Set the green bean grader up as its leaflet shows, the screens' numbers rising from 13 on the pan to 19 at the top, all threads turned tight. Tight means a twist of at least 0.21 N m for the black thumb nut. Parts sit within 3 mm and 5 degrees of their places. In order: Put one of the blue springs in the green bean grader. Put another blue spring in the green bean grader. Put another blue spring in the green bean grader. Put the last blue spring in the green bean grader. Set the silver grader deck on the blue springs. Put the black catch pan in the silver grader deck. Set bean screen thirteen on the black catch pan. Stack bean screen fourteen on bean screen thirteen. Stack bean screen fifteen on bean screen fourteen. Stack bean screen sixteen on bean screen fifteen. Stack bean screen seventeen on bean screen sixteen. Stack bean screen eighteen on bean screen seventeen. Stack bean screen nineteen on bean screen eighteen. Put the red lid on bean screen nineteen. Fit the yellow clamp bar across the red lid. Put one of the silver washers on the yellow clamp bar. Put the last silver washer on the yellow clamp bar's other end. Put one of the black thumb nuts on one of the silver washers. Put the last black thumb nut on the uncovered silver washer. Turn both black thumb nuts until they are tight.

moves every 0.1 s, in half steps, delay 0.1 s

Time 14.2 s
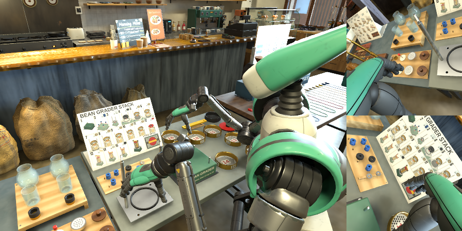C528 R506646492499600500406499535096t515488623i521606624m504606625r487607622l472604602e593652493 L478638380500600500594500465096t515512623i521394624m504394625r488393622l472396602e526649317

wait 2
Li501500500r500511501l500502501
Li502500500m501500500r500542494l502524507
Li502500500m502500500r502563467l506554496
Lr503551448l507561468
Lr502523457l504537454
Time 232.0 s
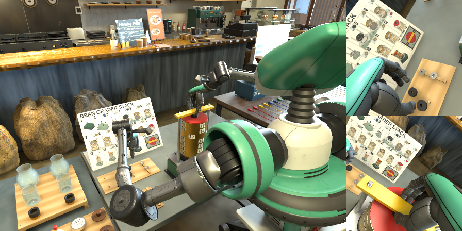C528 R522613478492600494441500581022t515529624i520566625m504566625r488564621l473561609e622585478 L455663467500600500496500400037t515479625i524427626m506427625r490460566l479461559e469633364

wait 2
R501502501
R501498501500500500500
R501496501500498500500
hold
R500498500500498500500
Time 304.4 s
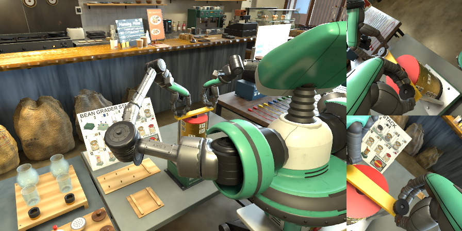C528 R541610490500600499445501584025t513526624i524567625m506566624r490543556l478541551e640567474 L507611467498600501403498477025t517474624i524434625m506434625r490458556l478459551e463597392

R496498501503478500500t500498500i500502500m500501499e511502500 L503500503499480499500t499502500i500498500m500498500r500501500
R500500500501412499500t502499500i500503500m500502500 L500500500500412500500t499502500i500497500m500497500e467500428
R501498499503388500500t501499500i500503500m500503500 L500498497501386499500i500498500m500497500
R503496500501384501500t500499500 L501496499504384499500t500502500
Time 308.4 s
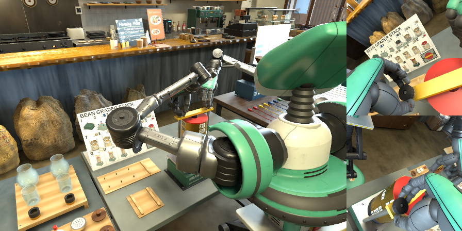C528 R540610490499600499455499411028t515526624i524570625m506568625r490540566l479539560e619585477 L507611467499600502568502427028t514475624i524433625m507432625r490460565l479461559e464586392

R499498499500504497500r500500497 L500500500497506500500t502488497i500504499m499505498r500500497l501499497
R499498499500536497500i500495499m500497499r500500497l501501497e540494505 L500500500497538500500e487502468
R500498500501574499500 L500500500497576500500r500500497l500500498
R501498499500596500500r500500497 L499498499499598501500r499500497l500500498
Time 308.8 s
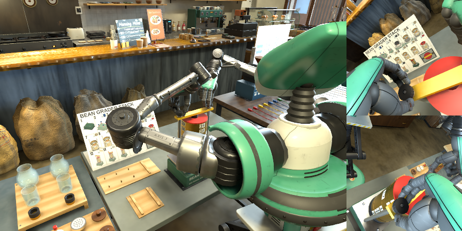C528 R540610490500600500447500415025t515527624i524569625m506566624r490540562l479539556e621585478 L507611467499600500561501421025t515474624i523435625m506433625r491460561l479460555e463586390

R501498499499600501500r500501497l500500498e598490500 L497498500500606500500
R499496499499600501500 L499500501500606500500t500489498r500499497l500499498
R499496499500600500500t503511498r500501498l500500498 L499498501500606500500
R499498499500600500500 L499498501500604500500
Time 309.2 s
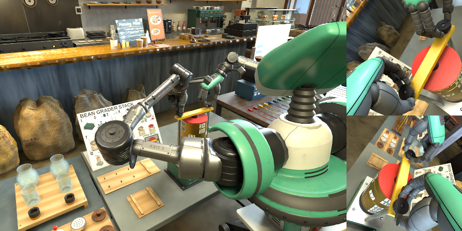C528 R540610490500600500405500470025t514527624i524568625m506566624r490541558l479540553e640582478 L507611467498600500493500400025t516474624i524435625m505433624r490460558l479460553e459591377

R497498500500598500500t504512497m500499500r500501498l500501498e530448484 L497500503499604499500t498488497m501504499r499499499l500499499e504508521
R496498499500598500500 L497500503499606499500
R496498499500600500500t505512497r500501499l500501499 L500500503499606499500
R496498499500602500500r500502499 L500500503499606499500t497488497r500498499
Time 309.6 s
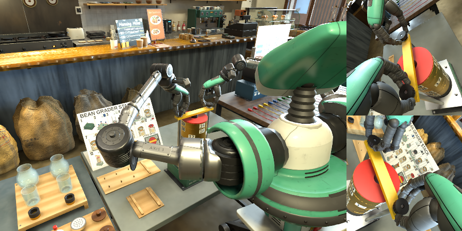C528 R541610490500600500408500539025t513527624i524567625m506566624r490542556l478541551e647573475 L507611467498600500428498431025t516474625i524435625m506434625r490458557l478459552e459593380

R494498500500602500500t505509498i499497499r500501500e445448488 L500500503499606499500t497491498i499502500m500503500r500499499
R494498500500600497500t502504500i500499500m500499500 L503500503499606499500t499496499i500501500m500501500
R494498500500590497500t500499500i500501500m500501500r500499500e423456484 L503500503499598499500t500501500i500499500m500499500r500501500
R496498501501524499500t500499500i500502500m500501500r500499500 L501500504500528500500m500498500e512494523
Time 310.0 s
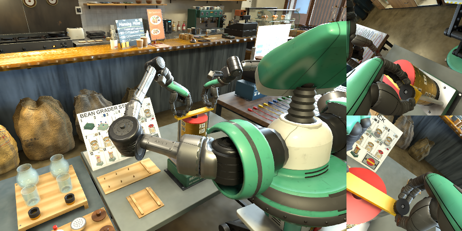C528 R541610490499600499456500590025t513526624i524567625m506566624r490543556l478541551e638563473 L507611467498600501400498498025t517474625i524435625m506434625r490457556l478458551e465595396

R499498501501444499500t501498500i500503500m500502500 L501500501500444500500t499501500i500498500m500497500
R503498500501396499500t501499500i500503500m500502500 L501498499500396500500t499502500i500498500m500497500
R504498501503384500500i500501500m500502500e568554513 L501498499501386499500i500498500
R501498504501386501500 L500498500501386499500t500502500i500499500
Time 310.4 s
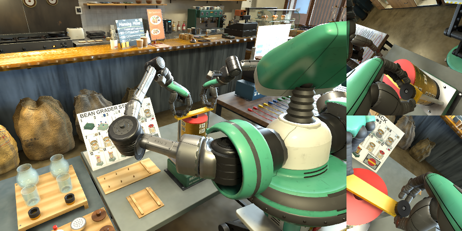C528 R540610489500600499439501579031t513523624i524570625m506568625r490542556l478541551e641566473 L507611467498600500402498479030t516477625i524432625m506431625r490458556l478458551e463595392

R500498506500390503500 L500500500501390499500e479480424
R500500506500392503500t500499500r500499502l500499501 L500500500504392499500i500499500m500499500r500501502l501502502
R501500504500390503500 L501498499504392499500t499500500r500501506l501503503
R501500501500388500500l500500501 L501498499501388499500i500498500r500501506l500502505
